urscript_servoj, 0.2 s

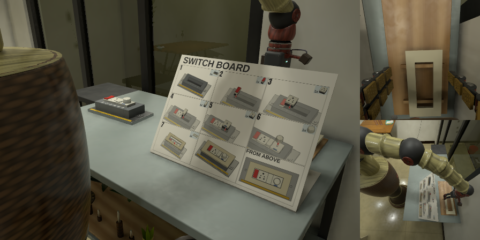R joints 29 64 19 46 1 51 -105, 716 -369 97, 0 1 -100, 97 -24 -1, 106. Torso joints 372. Base. Camera -180 -470 399, 84 40 -37, 42 -91 0
servoj([0.4988, 1.1126, 0.3346, 0.8056, 0.0161, 0.8916, -1.8368])
rq_move(50)
set_torso([0.372])
set_base([0.000, 0.000, 0.0000])

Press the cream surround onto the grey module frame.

servoj([0.5411, 1.2367, 0.2808, 0.6974, 0.0008, 0.9242, -1.8620])
set_base([0.000, 0.000, 0.0001])
